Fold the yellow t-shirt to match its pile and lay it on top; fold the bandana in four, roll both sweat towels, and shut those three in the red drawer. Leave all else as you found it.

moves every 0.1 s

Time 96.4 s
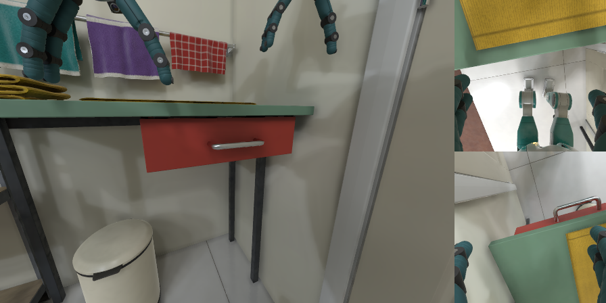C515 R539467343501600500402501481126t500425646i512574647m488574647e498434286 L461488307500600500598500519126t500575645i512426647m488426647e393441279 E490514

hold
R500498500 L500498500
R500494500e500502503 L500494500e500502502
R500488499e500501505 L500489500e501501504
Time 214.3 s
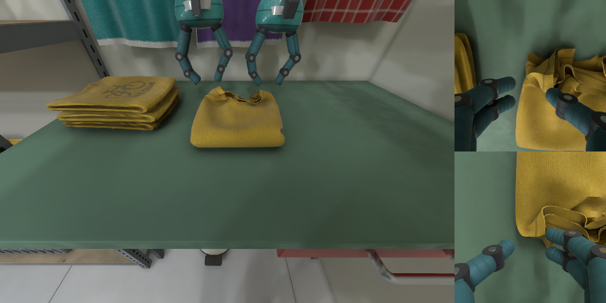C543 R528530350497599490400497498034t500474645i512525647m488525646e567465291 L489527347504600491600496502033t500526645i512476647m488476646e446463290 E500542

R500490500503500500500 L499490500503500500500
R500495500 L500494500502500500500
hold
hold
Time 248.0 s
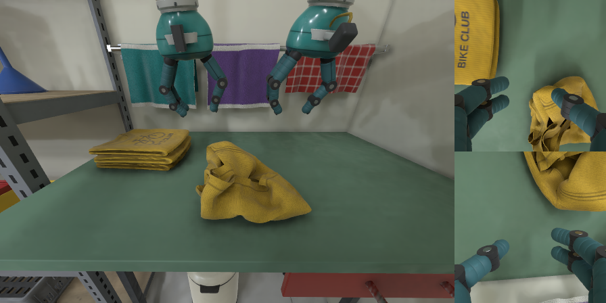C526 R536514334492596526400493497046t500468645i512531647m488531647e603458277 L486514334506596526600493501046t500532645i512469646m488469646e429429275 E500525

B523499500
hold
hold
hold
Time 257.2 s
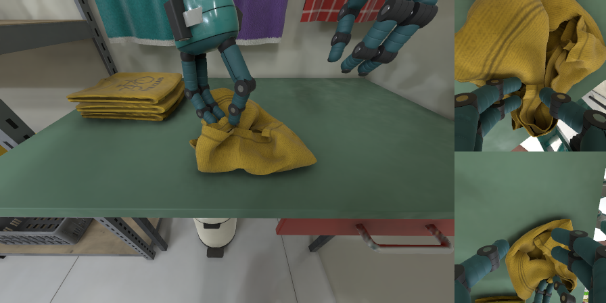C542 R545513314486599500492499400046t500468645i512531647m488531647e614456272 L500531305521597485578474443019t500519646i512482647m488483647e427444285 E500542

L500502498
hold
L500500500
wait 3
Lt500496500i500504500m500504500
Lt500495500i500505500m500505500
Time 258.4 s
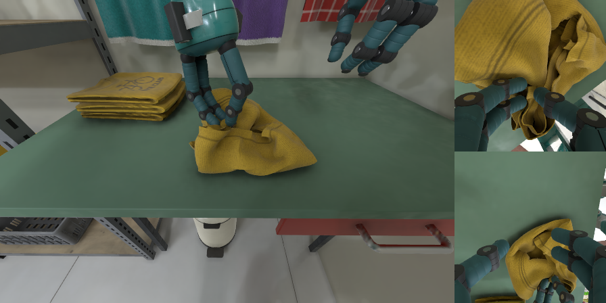C542 R545513314486599500492499400046t500468645i512531647m488531647e614456272 L500532305521597485578474443005t500511646i512489647m488489647e427444285 E500542

Lt500495500i500505500m500506500
Lt500495500i500505500m500506500
Lt500495500i500505500m500506500
Lt500495500i500506500m500506500
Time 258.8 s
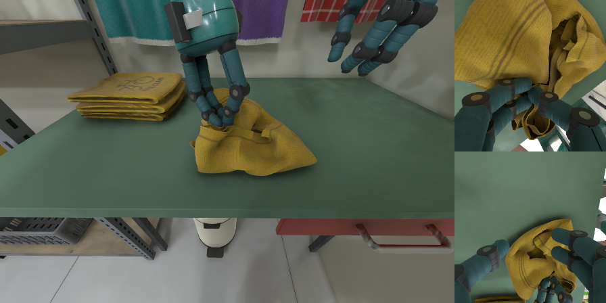C542 R545513314486599500492499400046t500468645i512531647m488531647e614456272 L500532305521597485578474443000t500506646i512494647m488496647e427444285 E500542

Lt500497499i500504499m500502499
Lt500490495i500509496m500508496
Lt500481490i500516492m500515493
Lt500476486i500520489m500519490
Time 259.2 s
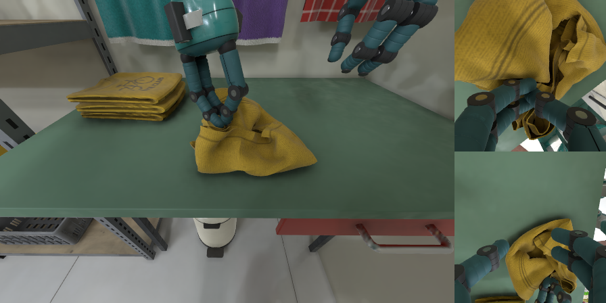C542 R545513314486599500492499400046t500468645i512531647m488531647e614456272 L500532305521597485578474443000t500502645i512499646m488498647e427444285 E500542

Lt500479487i500516491
Li500515492
Lt500481488
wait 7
L499493500
L498487500
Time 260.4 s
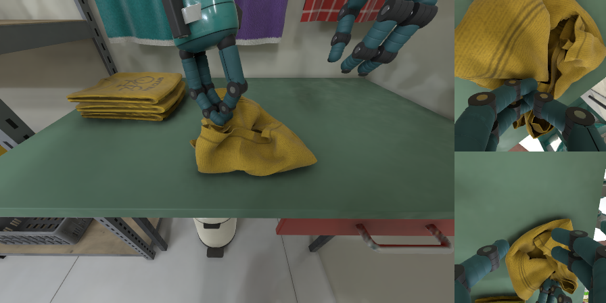C542 R545513314486599500492499400046t500468645i512531647m488531647e614456272 L500530305521597485578474443000t500500644i512500646m488500646e426444285 E500542

L498484499
L497485499
L497485499e496488496
L496485499501499500500
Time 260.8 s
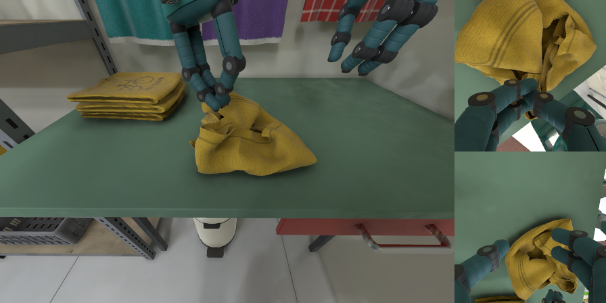C542 R545512314486599500492499400046t500468645i512531647m488531647e614456272 L499523304521597485578474443000t500500644i512500646m488500646e425439284 E500542

L495485498502497500500
L494485498502496500500t500505501i500496501m500496500
L493486498502496501500
L492487498502496501500
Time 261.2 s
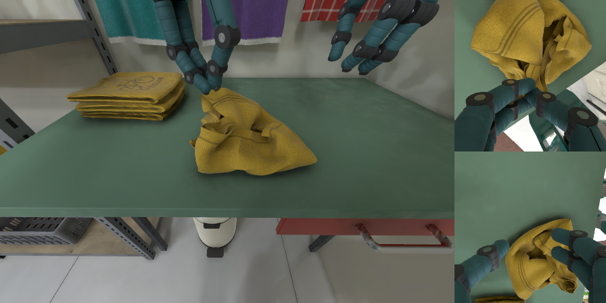C542 R545512314486599500492499400046t500468645i512531647m488531647e614456272 L496516303521597490581477447000t500503644i512497646m488497646e421434281 E500542

L491487498502496501500t500495498i500504498m500504498
L491487498502496500500m500505498
L491487498502497500500t500501500i500500499m500501500
L491489498502497501500i500499500m500499500
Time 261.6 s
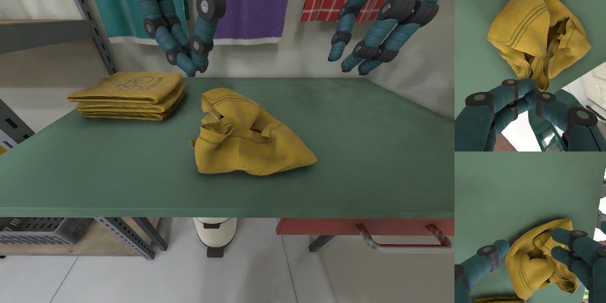C542 R545512314486599500492499400046t500468645i512531647m488531647e614456272 L492511303521598494584479450000t500503644i512497646m488497646e417429277 E500542

L495493499t500502500
Lt500501500m500500499
L500500500t500500499m500501500
hold
L500500500500499500500t500501500
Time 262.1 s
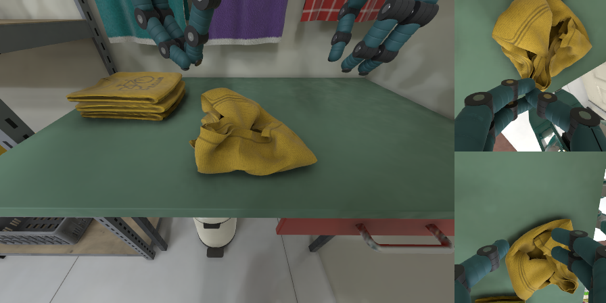C542 R545512314486599500492499400046t500468645i512531647m488531647e614456272 L491510302521598495585480451000t500504643i512497646m488497646e416428276 E500542

L501501498500493501500t500505501i500495501m500495500
L502503495499487502500t500514502i500486502m500486501e507491498
L503503494499484503500t500519501i500482501m500486500
L503502494499484503500t500515501i500485501m500485501
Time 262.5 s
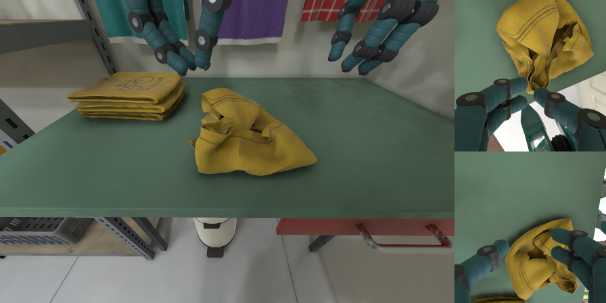C542 R545512314486599500492499400046t500468645i512531647m488531647e614456272 L492511301519598497592482466012t500516645i512486647m488487646e418425275 E500542

L502503494499484503500i500491500
L502503495499484503500i500496500
L503502495499484503500t500501500m500498500
L502503495499484503500t500499500
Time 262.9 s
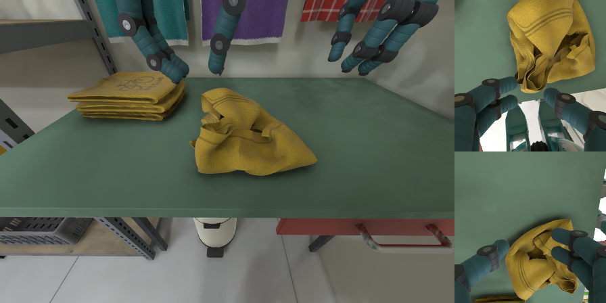C542 R545512314486599500492499400046t500468645i512531647m488531647e614456272 L493512299515599500598485490028t500524645i512478647m488478647e422421275 E500542

L502503495499484502500t500499500
L502503495499484502500i500501500m500501500e513490497
L502503495499484503500
L503502496499484503500
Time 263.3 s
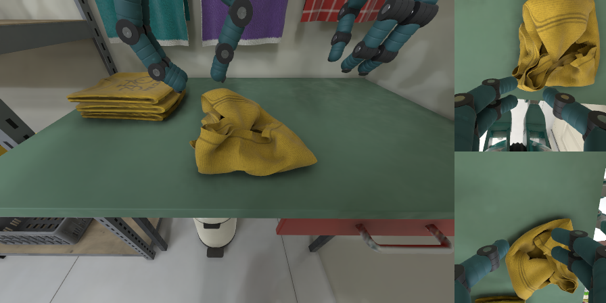C542 R545512314486599500492499400046t500468645i512531647m488531647e614456272 L493513296511599501598489515027t500523645i512478647m488479647e427417274 E500542

L503503496498484503500
L502503497499484503500
L502503497499484503500
L502503497499484503500
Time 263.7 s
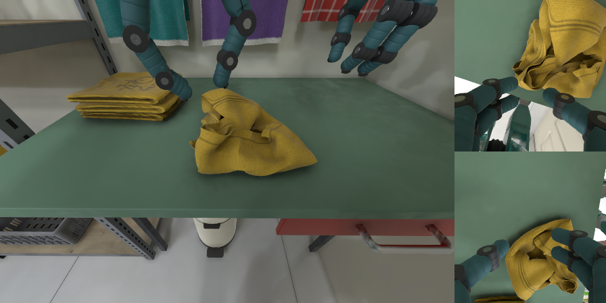C542 R545513314486599500492499400046t500468645i512531647m488531647e614456272 L494515295506600501592494539027t500523645i512479647m488479647e433415273 E500542

L501503497499484503500
L501503497499484503500
L502503497499484503500
L502504498499484502500
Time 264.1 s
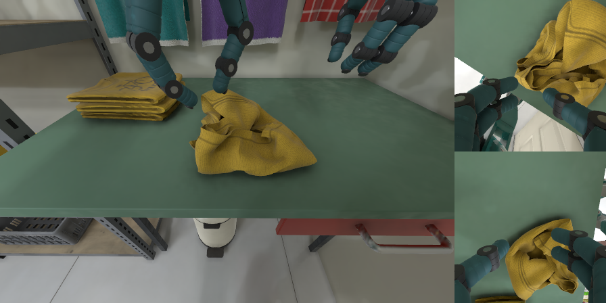C542 R545513314486599500492499400046t500468645i512531647m488531647e614456272 L495516294501600501580499560027t500523645i512479647m488479647e438413273 E500542

L502506497499484501500
L502507496500484500500e512496498
L502508496500484500500e513495497
L502508497500484500500
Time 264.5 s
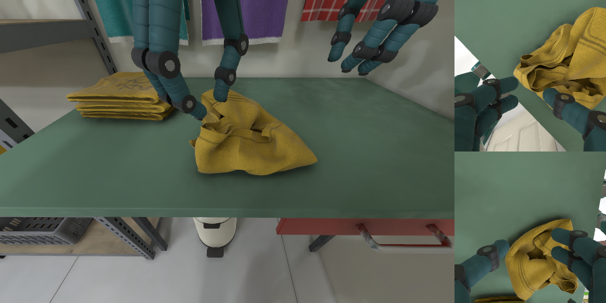C542 R545512314486599500492499400046t500468645i512531647m488531647e614456272 L496519292500600500562500578027t500523645i512479647m488479647e443412273 E500542

L502507498500484500500
L502509497499484500500
L502509498500483500500
L501508499500485500500
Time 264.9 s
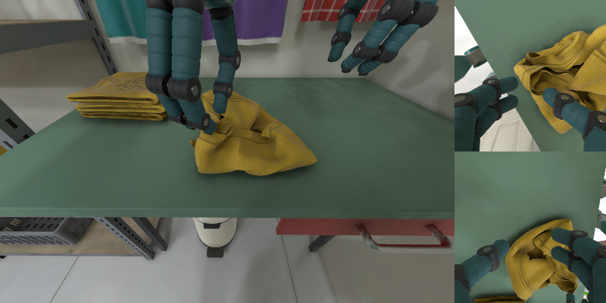C542 R545512314486599500492499400046t500468645i512531647m488531647e614456272 L497522291500600500541500591027t500523645i512479647m488479647e448412272 E500542

L500505499500491500500
hold
hold
hold
L497502499
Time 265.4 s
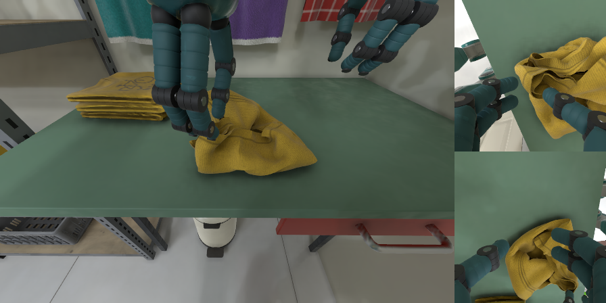C542 R545512314486599500492499400046t500468645i512531647m488531647e614456272 L497524291500600500533500594027t500523645i512479647m488479647e449412272 E500542

L495504498
L496506498
L497507498
L499508498
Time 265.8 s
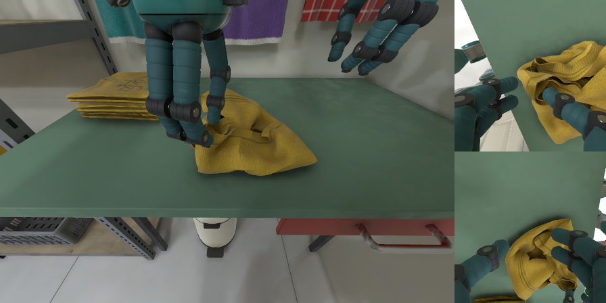C542 R545512314486599500492499400046t500468645i512531647m488531647e614456272 L495526290500600500534500594027t500523645i512479647m488479647e449412272 E500542

L500508499
L500509499
L500509500
L500509500
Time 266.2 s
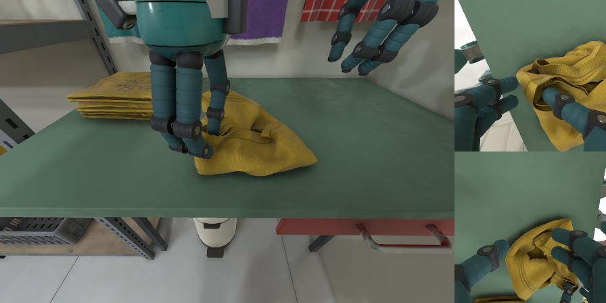C542 R545512314486599500492499400046t500468645i512531647m488531647e614456272 L495530290500600500533500594027t500523645i512479647m488479647e451414274 E500542

L500508500
L500508500
L500508500
L500505500
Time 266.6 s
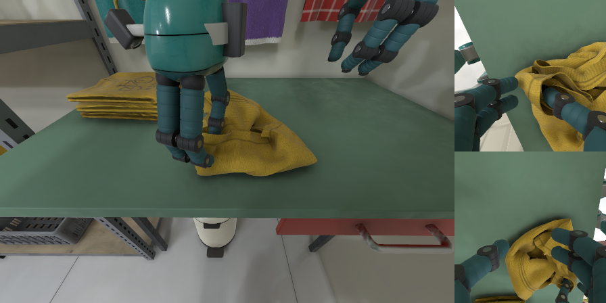C542 R545512314486599500492499400046t500468645i512531647m488531647e614456272 L495533290500600500533500594027t500523645i512479647m488479647e453416275 E500542

hold
L500500500
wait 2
Lt500496500i500505500m500505500
Li500506500
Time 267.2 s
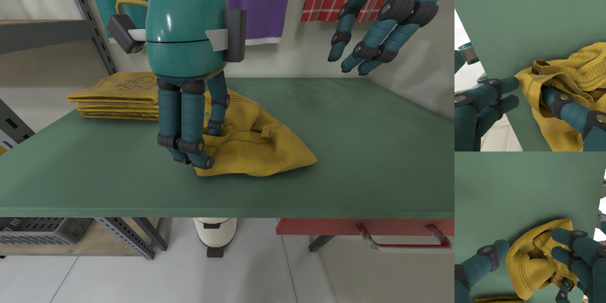C542 R545512314486599500492499400046t500468645i512531647m488531647e614456272 L495534290500600500534500594023t500521645i512481647m488481647e453416275 E500542

Lt500495500i500506500m500506500
Lt500496500i500506499m500506499
Lt500496501i500506500m500506500
Lt500496500i500506500m500505500
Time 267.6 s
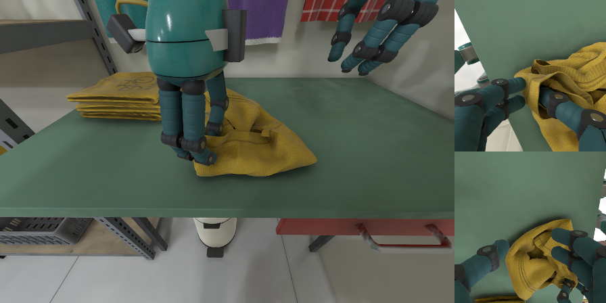C542 R545512314486599500492499400046t500468645i512531647m488531647e614456272 L495534290500600500534500594011t500516646i512488647m488488647e453416275 E500542

Lt500495500i500505500m500505500
Lt500494500i500506500m500505500
Lt500495500i500506500m500505500
Lt500495500i500506500m500505500
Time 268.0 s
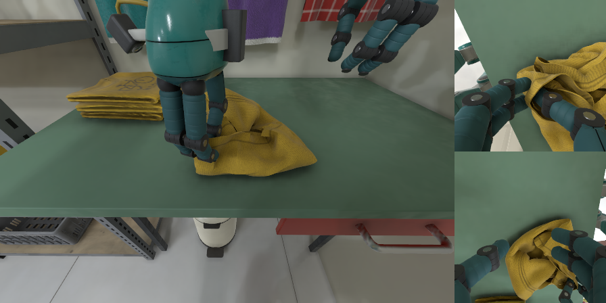C542 R545512314486599500492499400046t500468645i512531647m488531647e614456272 L495534290500600500534500594000t500510646i512494647m488494647e453416275 E500542

Lt500494500i500506500m500506500
Lt500494500i500506499m500506500
Lt500497499i500504498m500502499
Lt500487494i500512495m500510495
Lt500479489i500518491m500516492
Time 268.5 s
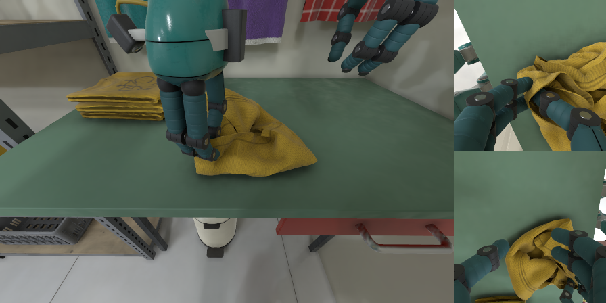C542 R545512314486599500492499400046t500468645i512531647m488531647e614456272 L495534290500600500534500594000t500508647i512495648m488496647e453416275 E500542

Lt500474485i500522488m500521489
hold
Lm500520490
Li500521489
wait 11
L500494500500504500500
L499488500500508500500
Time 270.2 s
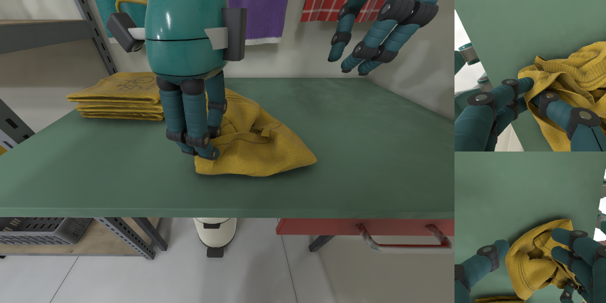C542 R545512314486599500492499400046t500468645i512531647m488531647e614456272 L495533290500600500536500593000t500508646i512496648m488497647e452416275 E500542

L499485501500509500500
L499486501500509500500
L498486501500509500500
L498486501500510500500
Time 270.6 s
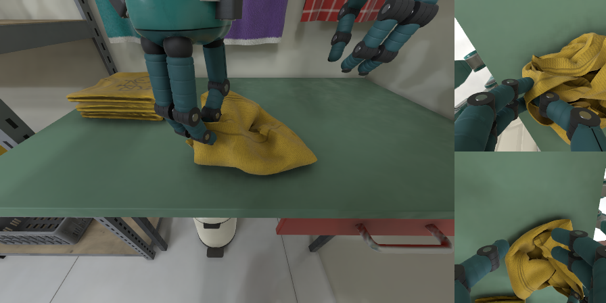C542 R545512314486599500492499400046t500468645i512531647m488531647e614456272 L494527290500600500548500588000t500508646i512496648m488497647e447413273 E500542

L498486501500509500500
L498485502500509500500
L497485502500509500500
L497486503500508500500
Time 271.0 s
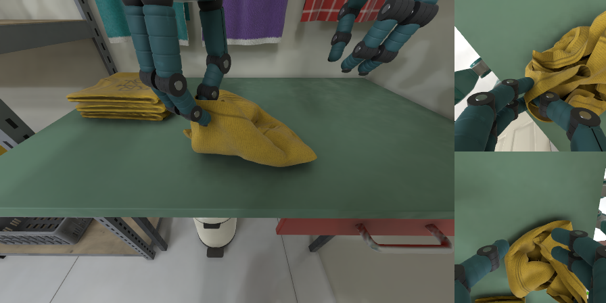C542 R545512314486599500492499400046t500468645i512531647m488531647e614456272 L493520291500600500560500580000t500508646i512496648m488497647e442412272 E500542

L496487503500508500500
L496487503500508500500
L496487503500508500500
L495487504500508500500
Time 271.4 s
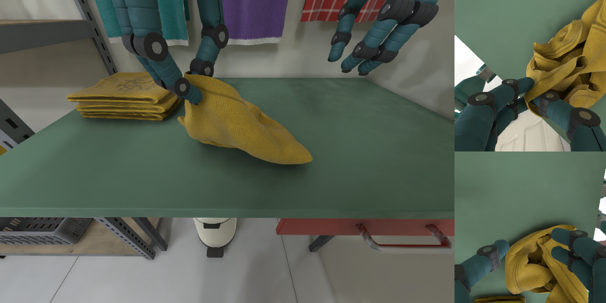C542 R545512314486599500492499400046t500468645i512531647m488531647e614456272 L492514292500600500570500572000t500508646i512496648m488497647e437410271 E500542

L494487504500507500500
L495488504500506500500
L497493502500504500500
L499498501
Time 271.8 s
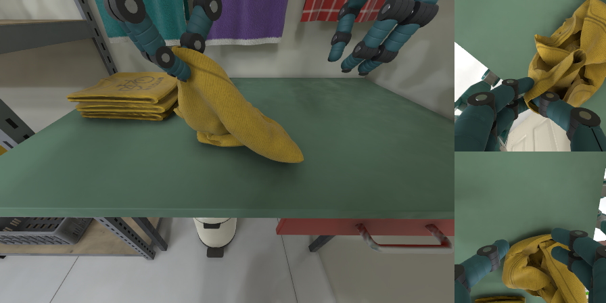C542 R545512314486599500492499400046t500468645i512531647m488531647e614456272 L489510294501600500576499565000t500508646i512496648m488497647e433410269 E500542

hold
hold
hold
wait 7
L500488504503503501500
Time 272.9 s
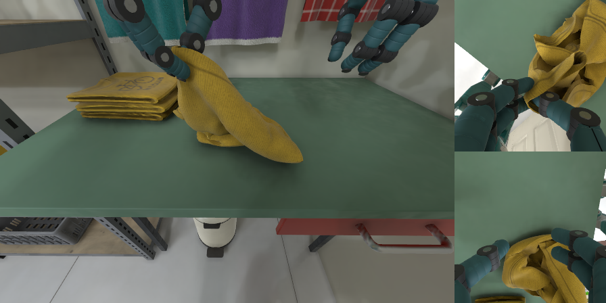C542 R545512314486599500492499400046t500468645i512531647m488531647e614456272 L489510294500600500576499565000t500508646i512496648m488497647e433410270 E500542

L499476509506506501500
L499471511507507501500e496487487
L499472510506507501500e497487487
L500471510506506501500
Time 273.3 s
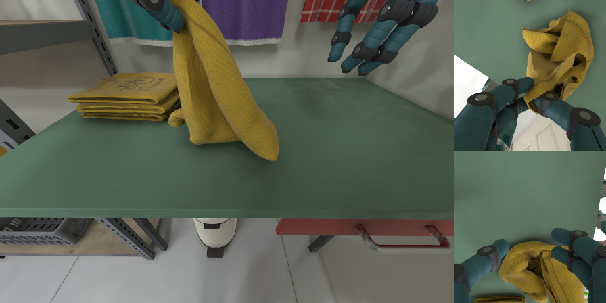C542 R545512314486599500492499400046t500468645i512531647m488531647e614456272 L489499298499600510582495557000t500508646i512496648m488497647e431405264 E500542

L500473510506506501500
L501470510506506501500
L501471509506506501500
L501471508506506501500
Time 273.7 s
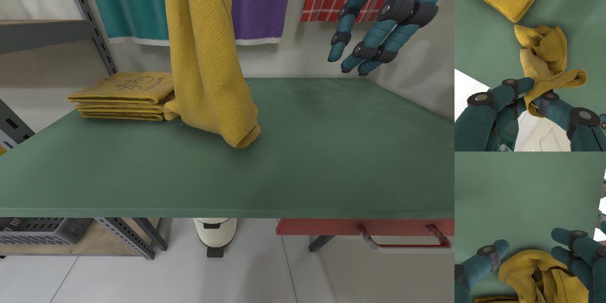C542 R545512314486599500492499400046t500468645i512531647m488531647e614456272 L489486302499598519587492549000t500508646i512496648m488497647e429401260 E500542

L501472508506505501500
L502471509506505500500
L502471509507504501500
L502471508508503501500e503490488
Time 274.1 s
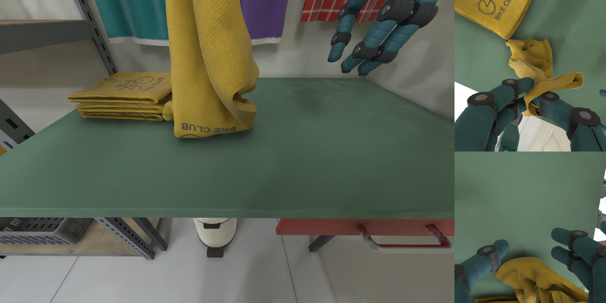C542 R545513314486599500492499400046t500468645i512531647m488531647e614456272 L490473306500596528590488541000t500508646i512496648m488497647e427398256 E500542

L503471507508502501500e502489486
L503471507508501501500
L503472508508501501500
L503471507509502500500
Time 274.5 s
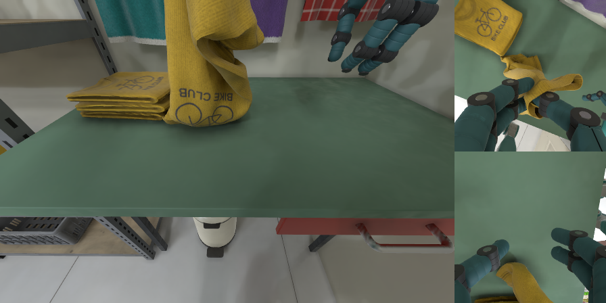C542 R545512314486599500492499400046t500468645i512531647m488531647e614456272 L491460310499592539591485538000t500508646i512496648m488497647e428394251 E500542

L503472507508502500500e496499497
L502471507508501501500e497500499
L502472507508501501500
L504471506508501501500e500498497
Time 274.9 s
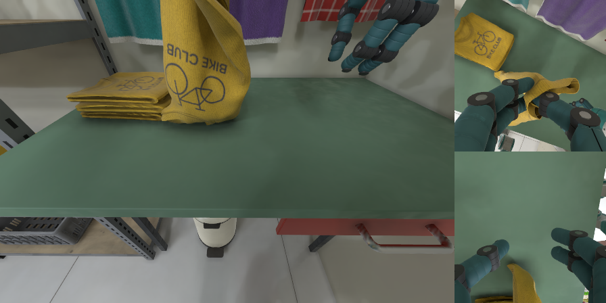C543 R545512314486599500492499400046t500468645i512531647m488531647e614456272 L492448313499586550592481533000t500508646i512496648m488497647e427393249 E500542

L504471506507501501500e499501501
L503472507507501500500e502498498
L503472507507501500500e502499499
L504471506507501501500e502501502
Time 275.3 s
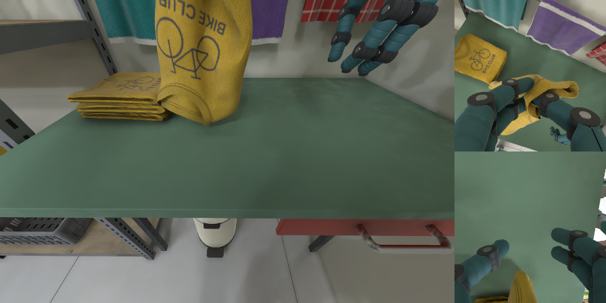C542 R545512314486599500492499400046t500468645i512531647m488531647e614456272 L494435316500580559593479530000t500508646i512496648m488497647e428393248 E500542

L503475506507501501500
L503482503
L501494501
hold
